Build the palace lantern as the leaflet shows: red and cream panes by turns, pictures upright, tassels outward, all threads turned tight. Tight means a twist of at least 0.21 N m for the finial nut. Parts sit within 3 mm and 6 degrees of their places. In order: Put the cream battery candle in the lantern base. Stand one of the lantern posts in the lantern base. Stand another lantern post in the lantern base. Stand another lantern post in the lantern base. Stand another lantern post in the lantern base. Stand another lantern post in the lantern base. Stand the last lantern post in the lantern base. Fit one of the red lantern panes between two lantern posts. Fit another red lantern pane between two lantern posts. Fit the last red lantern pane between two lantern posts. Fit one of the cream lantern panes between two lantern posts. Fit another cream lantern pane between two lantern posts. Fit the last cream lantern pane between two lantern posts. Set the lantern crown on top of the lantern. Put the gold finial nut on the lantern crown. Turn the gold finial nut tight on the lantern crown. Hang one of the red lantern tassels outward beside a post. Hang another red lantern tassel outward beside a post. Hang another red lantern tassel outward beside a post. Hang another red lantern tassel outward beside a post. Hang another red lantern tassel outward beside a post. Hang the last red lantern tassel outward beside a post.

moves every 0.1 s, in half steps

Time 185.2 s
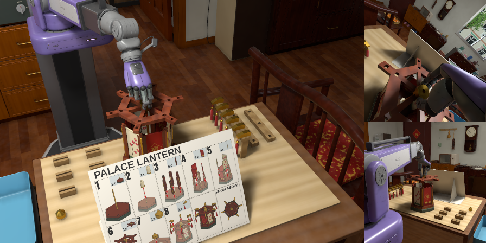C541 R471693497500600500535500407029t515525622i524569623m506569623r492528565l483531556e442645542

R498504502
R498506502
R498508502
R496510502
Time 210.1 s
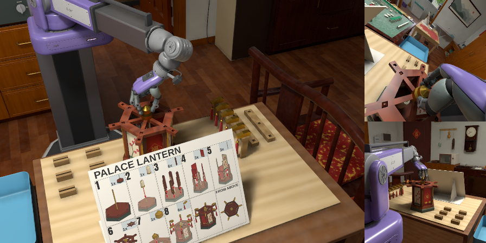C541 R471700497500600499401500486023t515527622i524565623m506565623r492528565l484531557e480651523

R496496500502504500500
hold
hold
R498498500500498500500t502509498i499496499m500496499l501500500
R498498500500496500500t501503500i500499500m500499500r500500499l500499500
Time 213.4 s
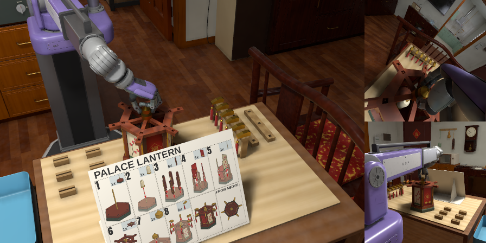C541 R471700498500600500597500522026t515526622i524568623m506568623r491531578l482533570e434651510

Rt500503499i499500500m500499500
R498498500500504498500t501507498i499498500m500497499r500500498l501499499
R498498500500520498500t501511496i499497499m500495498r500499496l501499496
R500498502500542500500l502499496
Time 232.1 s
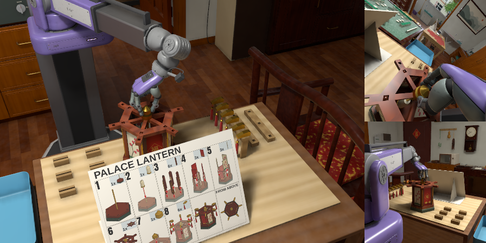C541 R471701497501600499404500473023t515528622i524565623m506566623r492529565l483531557e479652527

R496496500502538502500
hold
hold
R496498500500498500500t501508498i499497499m500496498
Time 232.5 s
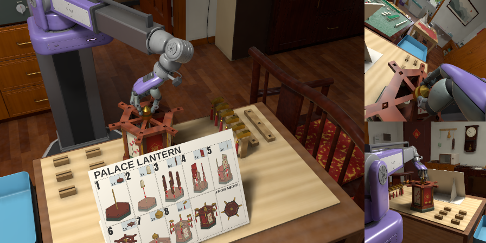C541 R471701497499600500401499489023t515528622i524565623m506566623r492529565l483531557e481652522

Rt500503500i500499500m500499500r500500499
R496496502500498498500t500499500i500501500m500501500r500500501l501500500
R498496502500496498500r499500500l500500499
R498498502500480500500i500501500m500501500r500500499l499500500
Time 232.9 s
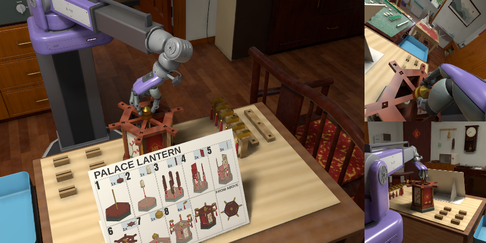C541 R471701497500600500401500486026t514526622i524566623m506567623r492529565l483531556e480651523

R498498502500458500500t500500499i500502500m500502500r500500499l499500500
R498498502500426500500t500497500i500504500m500504500l500500501
R498498502498400500500t500496500i500504500m500504500
R498496502498386500500
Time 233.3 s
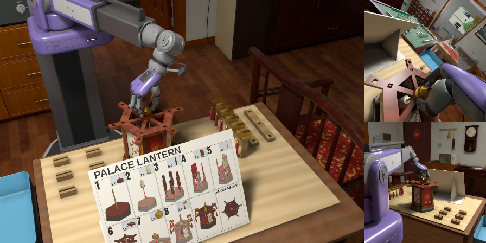C541 R472701497500600500424500436032t514523622i524570623m506571623r492529565l483531556e474652533

R498496502498382500500t500499500i500502500m500502500r500500504l500500505
R498496502498382498500r499502509l500500509
R498498502500382498500i500501500l500501510
R498498504500384498500t501501500r500501505l500500505
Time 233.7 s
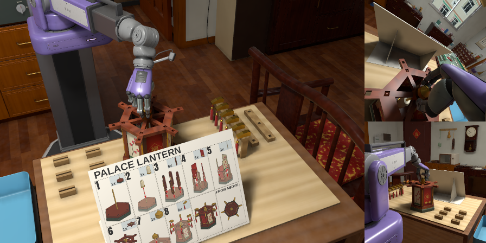C541 R472701497499600501496501400034t514523622i524571623m506572623r491530573l482531565e455652543

R498498502498384498500r500501504l500501502
R496496502498384496500r500501503l500501502
R496496502500382496500r500501503l500501505
R496496500500384496500
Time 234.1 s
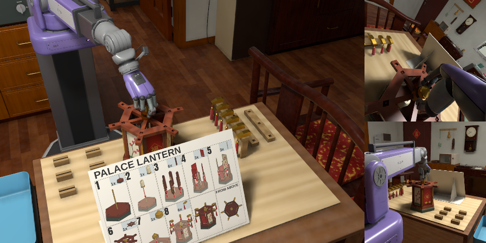C541 R472701498499600501570501429034t515523622i524572623m506572623r492531577l482532568e437652537

R496498500500384496500r500500501l500500502
R496498500500382498500l500500502
R498498500502386498500
R498496500502408498500
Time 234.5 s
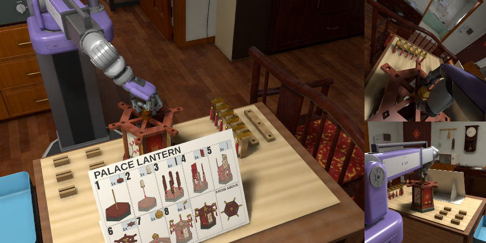C541 R472701498499600499600501501034t515523622i524572623m506572623r492531578l482532570e432652519

R498496500504432498500
R496498502502462498500
R496498500502486498500
hold
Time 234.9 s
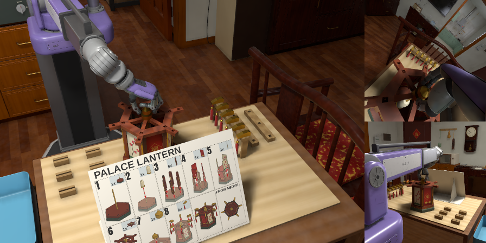C541 R472701498500600500597500524034t515523622i524572623m506572623r492531578l482532570e434652510

hold
R498498502502502500500t500501500i500499500m501497499
R498498502500504500500t500505500i500496500m501494499
hold
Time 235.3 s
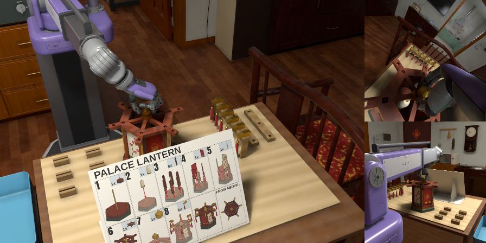C541 R472701498500600500597500522029t515525622i524570623m506569623r492531578l482532570e434652510

Ri500495500m500495500
Rt500499500i500495500m500496500
R498498502500504500500t500504499i500499500m500499500
R498498502500520500500t501509498i499498500m500498499r500499496l501500498
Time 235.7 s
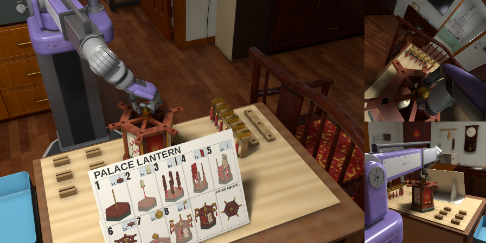C541 R472701498500600500598500520025t515526622i524566623m507567623r492531578l482532570e434652510

R498498502500542500500t501514496i499497499m499496498l502499496
R500498502500574500500t501512497r500499496
R500498502500600500500t502513497i500495499m500493498r500499496l502499496
R500496502498614500500r500499496l501499496
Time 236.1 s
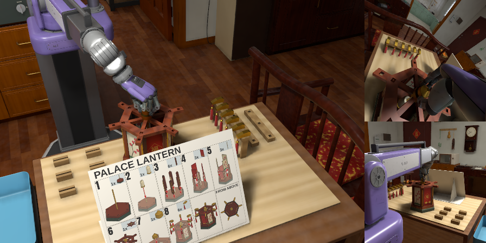C541 R472701498499600502597501474023t514528622i524565623m506566622r492530575l483531566e432652523

R500496500498616500500i499495499r500499496l501499496
R500498500498616500500r500499496l501499496
R500498500496616500500m499493498r500499496l501500497
R500498500496616500500
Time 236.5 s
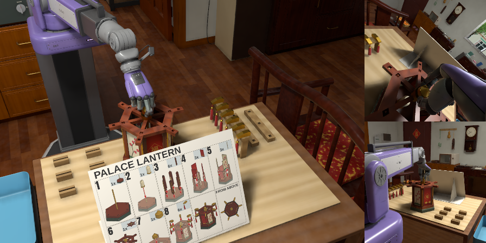C541 R472701498500600501538501408023t514528622i523565623m506566623r492529570l484530560e440652540

R500498500498616500500t504512496r500499496l500501498
R498498500498618502500
R498498500498618502500r500499496l500501498
R498496498498618502500
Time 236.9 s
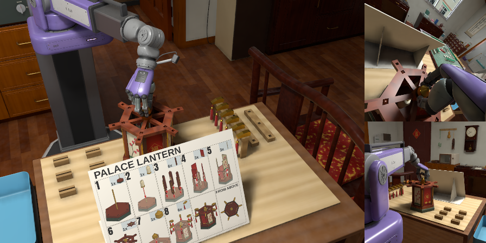C541 R472701498502600500457501410023t515528622i523566623m506566623r492528566l483531558e459652543

R498496498500616502500
R498498500500616502500
R496498500502614502500t502512497i499494499r500501498
R496496500502594502500
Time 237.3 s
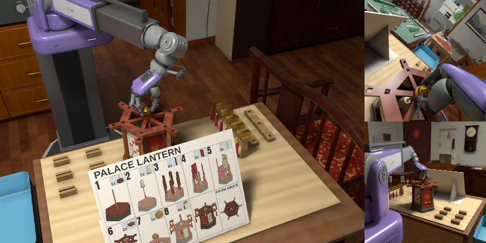C541 R471701498501600499409501459023t516528622i523566623m506566623r492528565l483531557e476652530

R496496500502568502500
R496496500502538502500
hold
hold
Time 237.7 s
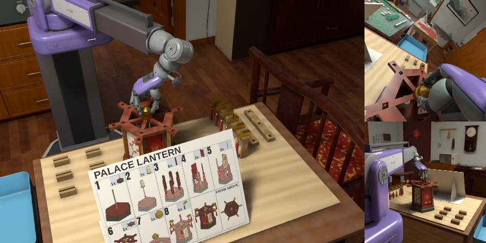C541 R471701497500600500401500490023t515528622i523565623m506566623r493528565l483531557e481652522

R498498502500500500500
hold
Rt501509497i500496499m500495498
R498496502500498500500t500503499i500499499m500498499
R496496502500496500500t500499500i500501500m500501500r500499500
Rr500499500
R498498500500496500500t500499500i500501500m500501500r500500499
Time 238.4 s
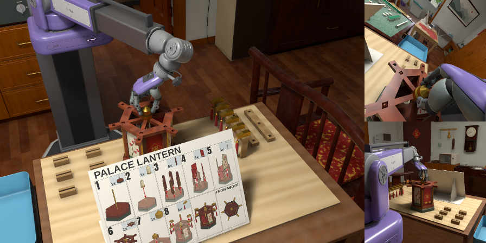C541 R471701497500600500401500488026t515526622i524566623m506567623r493528565l483531557e481652523

R498498500500480500500i500501500m500501500r500501500
R498498502500458498500t500497500i500503500m500503500
R498498502500426498500t500496500i500505500m500505500r500500503l500500502
R498498502498400500500t500497500m500504500r499501506l499500505
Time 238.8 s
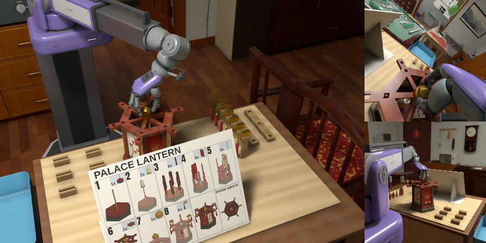C541 R472701497500600500408500460031t515524622i524569623m506570623r493528566l483531558e477652529

R498496502498386500500t500499500l500499507
R498496502498384500500r499500505l499501509
R498496502498384498500r499502505l500501505
R498498504500384498500r499502505l500501505
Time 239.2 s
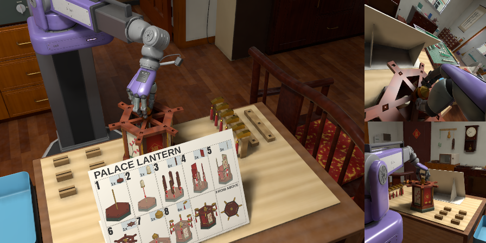C541 R472701497500600501466500406034t515523622i524572623m506572623r492529574l482531566e460652542

R498498504500384498500r500502504
R496498502498384498500l500501502
R496496500498384496500l500501502
R496496500500384496500l500501502
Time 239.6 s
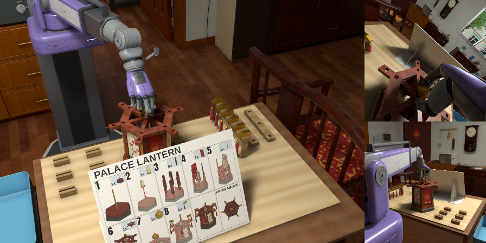C541 R472701498499600501546501411034t515523622i524572623m506572623r492531578l482532569e441652540

R496496500500384496500
R496498500500384496500
R496498500500382498500
R496498500502386498500
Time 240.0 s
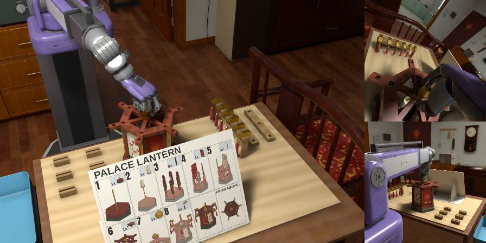C541 R472701498499600500593501464034t515523622i524572623m506572623r492531578l482532570e432652524

R498496500504408498500
R498496500504434498500
R496498502502462498500
R496498502
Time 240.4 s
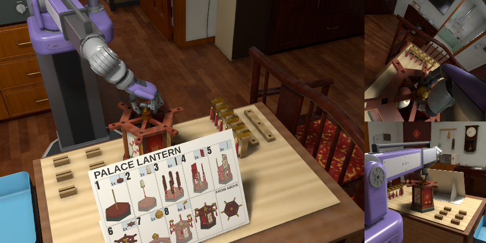C541 R472701498500600500597500523034t515523622i524572623m506572623r492531578l482532570e434652510

hold
hold
R498498500502502500500t500504500i500498500m501496500
R498498500500504500500t500506500i500496500m501495500
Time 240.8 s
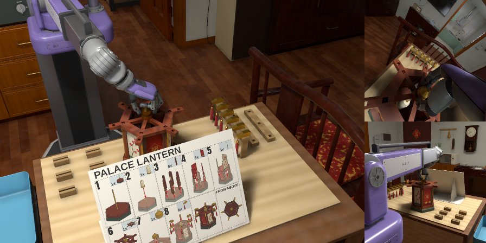C541 R472701498500600501597500523031t515524622i524571623m506570623r492531578l482532570e434652510

R498498502500504500500m500495500
Rt500500499i500496500m500495500
Rt500499499i500496500
R498498500500504500500i500496500m500499499
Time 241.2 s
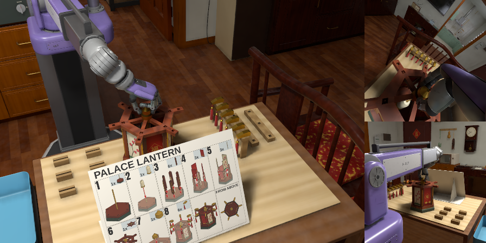C541 R472701498500600501598500522027t515524622i524566623m506566623r492531578l482532570e434652510

R498498500500520500500t501507499i500501500m500498499
R498498502500542500500t501511498i500499499m500496498r500499497l501500498
R498498502500572500500t501515497i499497499m500494498r500499496l501499496
R498496502498600500500t502513497m499493498l502499496
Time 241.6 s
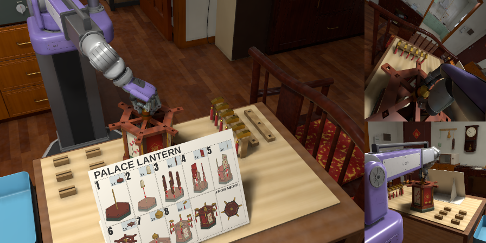C541 R472701498499600502599501485023t514527622i523565622m507566623r492531575l483532567e432652517

R500496502498614500500r500499496l502499496
R500496502498618500500r500499496l501500496
R500498502498618500500r500499496l501499496
R500498502496616500500r500499496l501499496
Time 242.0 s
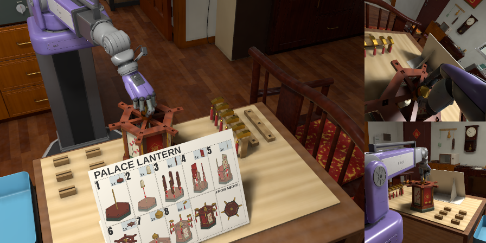C541 R472701498500600502564502423023t514528622i523566623m506566623r492530572l483531563e437652536

R500496500496616500500r500499496l501500496
R500496500498616500500
R500498500498616502500r500499496l500500498
R498498500498618502500r500499496l500500498
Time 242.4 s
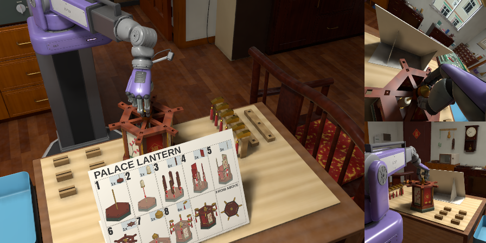C541 R472701498501600501478501403023t514528622i523566623m506566623r492528568l484531558e454652544

R498496500498616502500
R498498500500618502500
R498498500502618502500r500500497
R496496500502614502500
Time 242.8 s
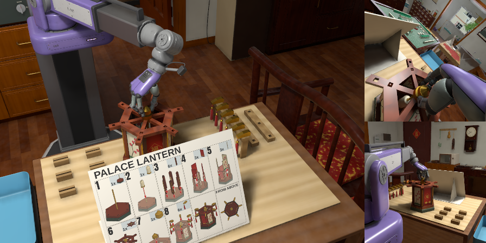C541 R472701497501600499413501451023t514528622i523566623m506566623r492528565l484531557e473652534

R496496500502592502500
R496496500502568502500
R496496500502538502500
hold
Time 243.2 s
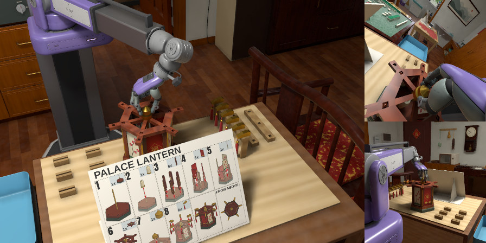C541 R471701497500600499401500490023t514528622i523566623m506566623r492528565l484531556e481652523

hold
R498498502500498500500t502508497m500495498r500501499
R498498502500496500500t501503499i500499499m500498499r500500499
Rt500499500i500501500m500501500r500499500
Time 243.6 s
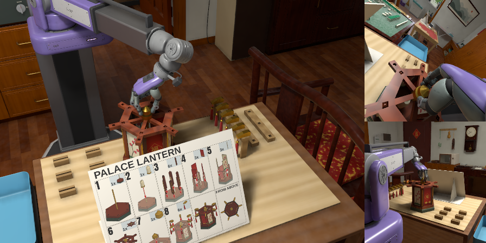C541 R471701497500600499401500489023t515528622i523566623m506566623r492528565l484531556e481652522

R498496500500496500500r500499500
R498496500500480500500t500499500i500501500m500501500
R498498502500460500500i500501500m500501500
R498498502500430498500t500497500i500503500m500503500r500501499
